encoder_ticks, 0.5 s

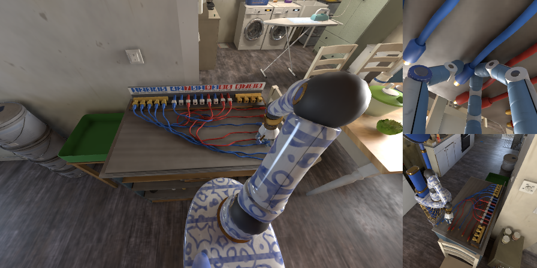R joints 36 20 9 120 -26 36 -17, 401 -239 28, 1 -23 -97, 99 17 -3, 11, tips 0 -17 145, 10 9 142, 0 10 140. Torso joints 494. Base. Head -4 53. Camera 14 146 651, 60 -4 -80, -7 -100 0
2463,2278,2155,3416,1758,2455,1851,11,0,-17,145,10,9,142,0,10,140,494,0,0,2048,2003,2651

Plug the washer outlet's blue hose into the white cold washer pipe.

2462,2201,2185,3388,1813,2556,1809,22,0,14,125,-18,-11,117,20,-12,116,495,0,0,2048,2003,2651
